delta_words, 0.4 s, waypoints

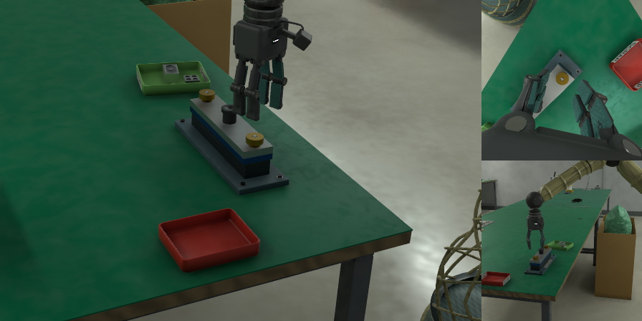R 53 565 1263, 0 100 0, -62 0 -78, 52. Base. Camera 716, 2 47 88, 100 -4 0

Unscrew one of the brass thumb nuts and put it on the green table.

R down 9 away 1 cw 31 B500500500
